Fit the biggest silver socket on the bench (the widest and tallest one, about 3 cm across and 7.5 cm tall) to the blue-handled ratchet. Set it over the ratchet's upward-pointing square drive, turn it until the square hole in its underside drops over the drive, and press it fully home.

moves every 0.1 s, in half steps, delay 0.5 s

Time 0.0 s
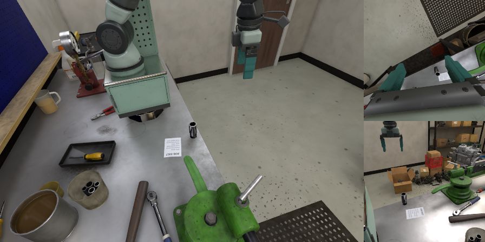C543 R547574388506600501496501400094e485472423

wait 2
Re494498488
Re491496480
R494502500500504500470
R478512499498516496500
R458524497496530494500
R434538496494542494500
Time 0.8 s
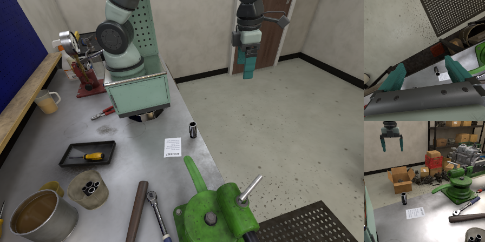C543 R547574388506600501496501400094e485472423

R420550495492548492500
R416556495492548492500e478486505
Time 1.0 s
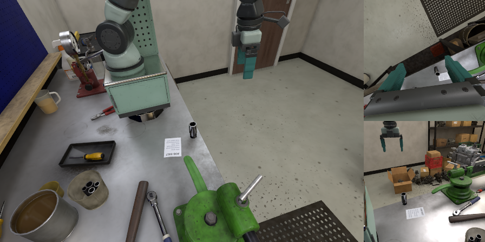C543 R547574388505600501496501400094e484472421

R418560493492548492500e488494500
R422566495492550492500e506504504
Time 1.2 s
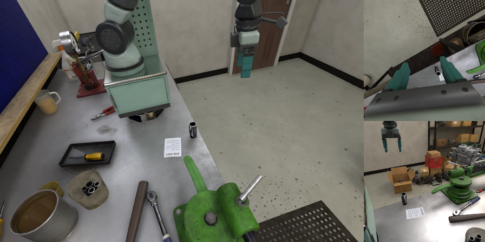C543 R545575388507600500491501400065e482471421

R428566495494548492500e522512505
R430570496494548492500e530520487
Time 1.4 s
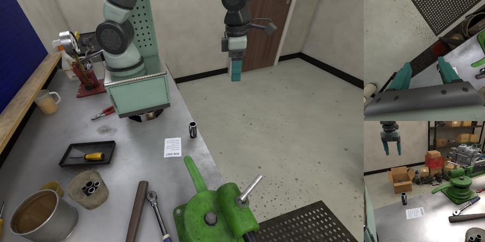C543 R538579387509600497475499403064e480469423

R436572494492548492500
R444568494492548494500e525526423
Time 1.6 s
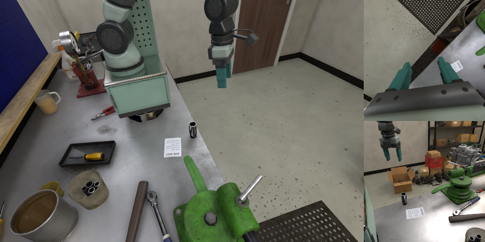C543 R529585387511599492458498409064e477467423

R456556494492546494500e517528411
R470540497494540494500e513528424
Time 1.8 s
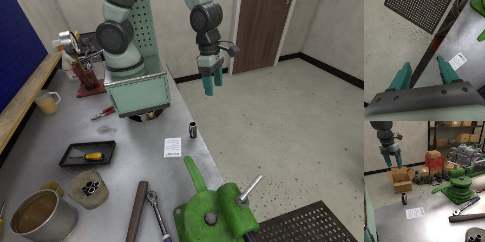C543 R521592386513598487441497419064e477467424

R482526497496532494500e508522444
R492512500498516496500
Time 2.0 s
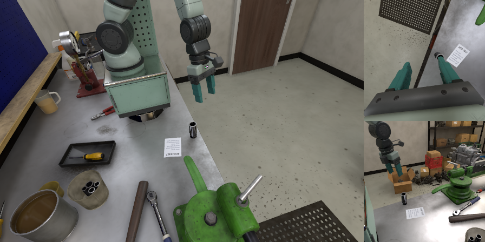C543 R513600386513598483428498431064e481469422

R498504500
hold
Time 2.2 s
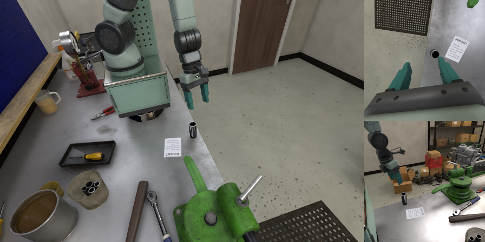C543 R507608385512597478416498446064e483472414

hold
R501512484
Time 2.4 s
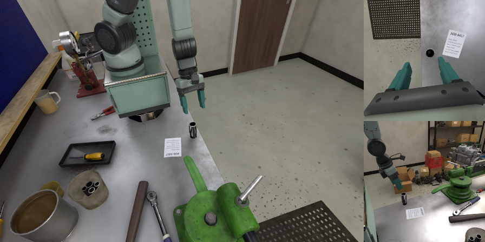C543 R503612385510596473408499460064e485475405

R499528470e506526448
R499542468e507544422
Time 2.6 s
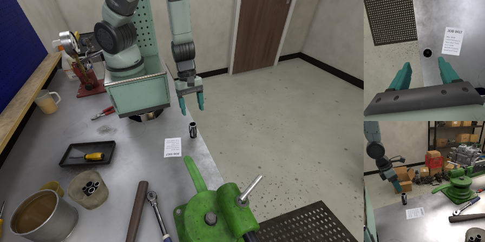C543 R502614385510595472406500467064e485477402

R501554470e507558410
R501556478e507564414
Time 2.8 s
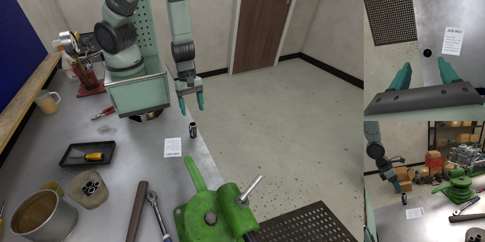C543 R502614385510595472406500467064e485477401

R500550488e504560430
R500542494500500500500e504550446
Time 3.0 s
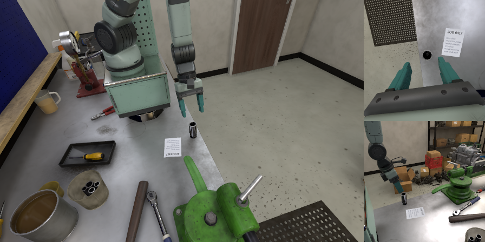C543 R502616382510595472406500467064e486478400

R500530498e503538464
R500516500e501520482
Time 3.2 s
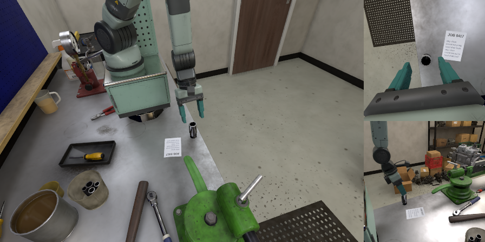C543 R502621379510595472406500467064e486482392

Re500506494
R500500500
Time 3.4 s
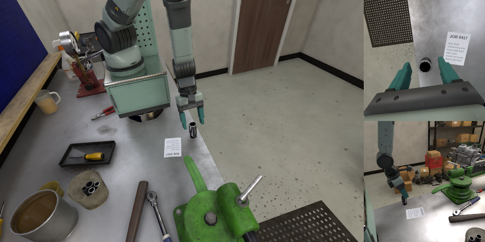C543 R502627377510595472406500467064e487489382

R500500500500500500460
R500500500500500500460
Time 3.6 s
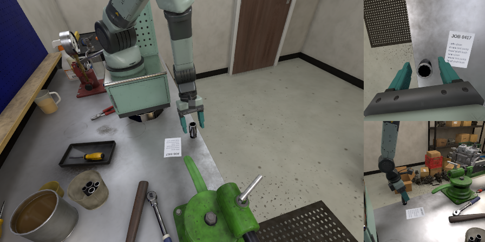C543 R502631376510595472406500467064e488495376

R500500500500500500460
R500500500500500500460
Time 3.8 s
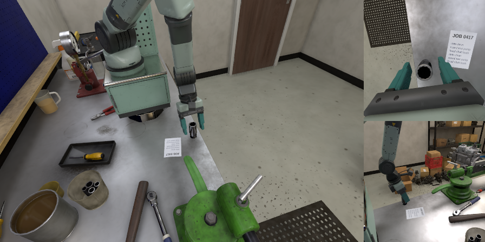C543 R502633376510595472406500467064e488498374

R500500500500500500468
hold
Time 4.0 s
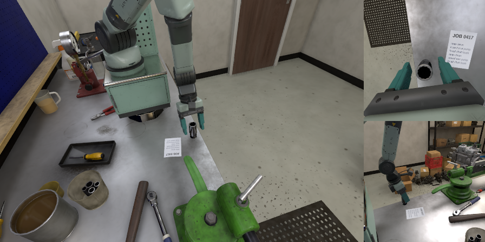C543 R502633376510595472406500467064e488498374

hold
hold
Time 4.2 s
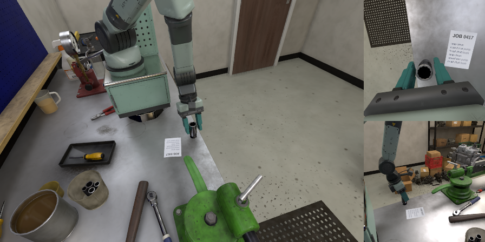C543 R502633376510595472406500467037e488498374

R498478496e480478501
R492454490e456456500
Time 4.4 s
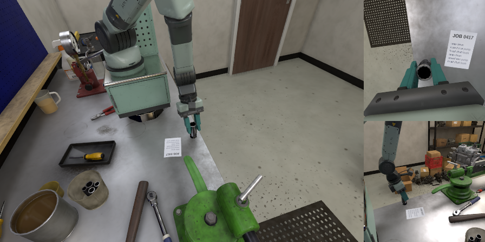C543 R502633376510595472406500467031e488498374

R477438467500496500500e426442493
R462436445500494500500e412436497
R450448428500492500500
R441464418500490500500
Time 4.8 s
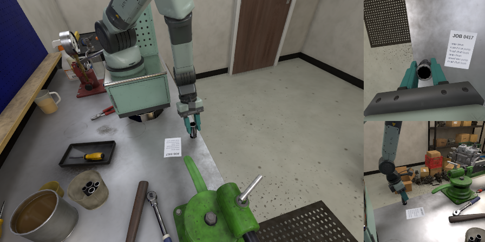C543 R502632376510595472406500466031e488498374

R439476414500490500500
R439484414500490500500
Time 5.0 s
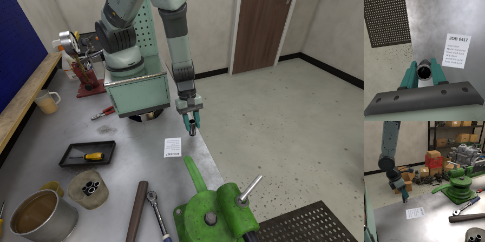C543 R501626375510595472406500466031e483493374

R439488414498490500500
R439490412498490500500
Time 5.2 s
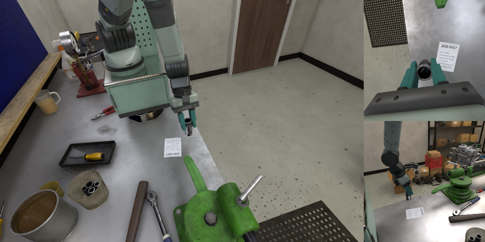C543 R496620368511595472407500464031e474486373

R439494414500492502500
R441498418500492502500
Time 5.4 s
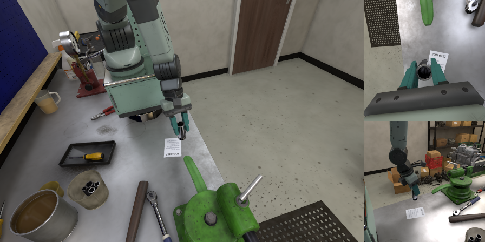C543 R489616359512595473408500460031e465482372

R449500426498490500500
R458502440498490500500
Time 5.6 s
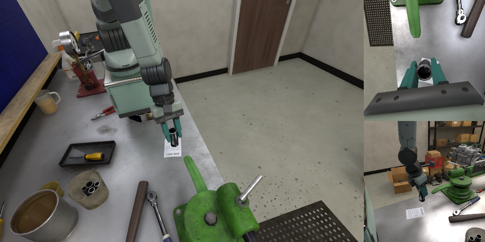C543 R483615349513595473410500456031e457480371

R468502455500492500500
R477502469500494500500
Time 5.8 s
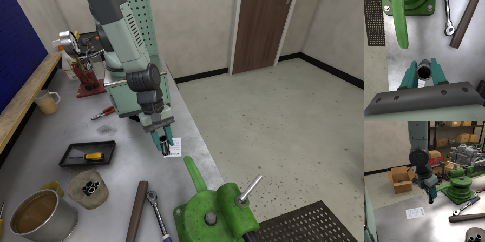C543 R476614340514595474412500453031e450480368

R489502484
R498500494
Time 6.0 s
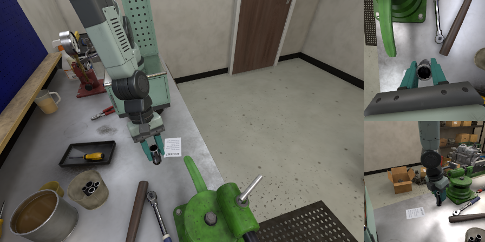C543 R469614331514595474413499450031e445480366

R500498498500500500500
hold
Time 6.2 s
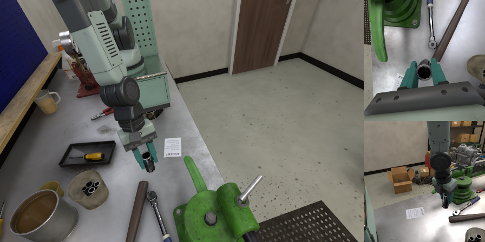C543 R465615325515595474415499447031e441482364

hold
R502502490500508500500
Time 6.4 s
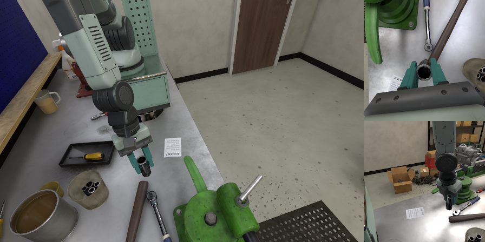C543 R463615322516595475416499445031e438483363

R507506480500518500500
R509510472500526500500
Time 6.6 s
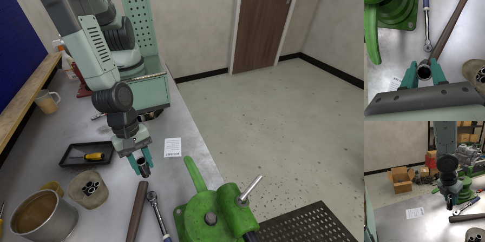C543 R463615322516595475416499445031e438483362

R507512468500530500500
R505516468500532500500
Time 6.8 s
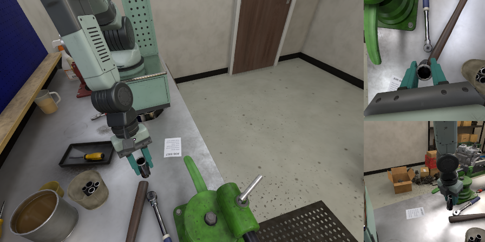C543 R463615322516595475417499445031e438483362

R507520468500532500500
R505522474500532500500
